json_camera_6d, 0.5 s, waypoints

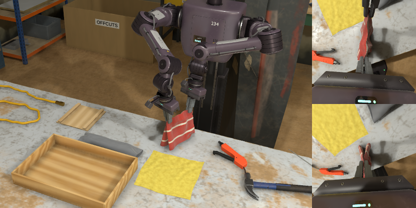R 56 70 1704, 13 75 64, -69 -40 60, 4. L 152 26 1784, -17 90 40, -69 -40 61, 3. Base. Camera 1114, 3 -85 -53
{"right": {"position": [0.056, 0.070, 1.704], "rotation": [-0.713, 0.521, -0.470, -0.690, -0.399, 0.604], "gripper": 0.004}, "left": {"position": [0.152, 0.026, 1.784], "rotation": [-0.703, 0.172, -0.690, -0.691, -0.396, 0.605], "gripper": 0.003}, "base": [0.000, 0.000, 0.000]}

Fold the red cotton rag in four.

{"right": {"position": [0.050, 0.063, 1.694], "rotation": [-0.769, 0.486, -0.416, -0.624, -0.428, 0.654], "gripper": 0.005}, "left": {"position": [0.155, 0.024, 1.767], "rotation": [-0.760, 0.138, -0.636, -0.625, -0.425, 0.655], "gripper": 0.004}, "base": [0.000, 0.000, 0.000]}
